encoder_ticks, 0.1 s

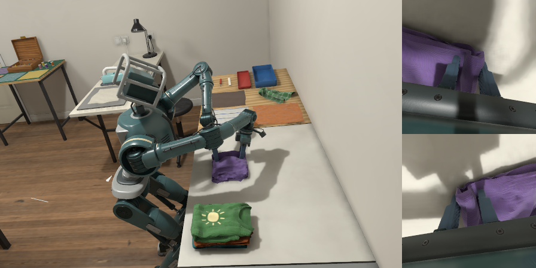R joints 99 -5 -109 58 -63 93 -123, 469 31 20, -25 -14 -96, 5 -99 14, 30. L joints 122 20 -122 124 98 -50 98, 344 26 19, 11 -15 -98, -3 99 -15, 30. Torso joints 253. Base. Camera 464 -1272 950, -12 85 -51, 99 5 -14
3179,1992,809,2705,1328,3112,650,30,3432,2271,665,3459,3169,1475,3166,30,253,0,0,2048

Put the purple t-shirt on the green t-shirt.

3179,2004,811,2719,1329,3107,650,25,3429,2260,669,3450,3175,1470,3166,25,252,0,0,2048
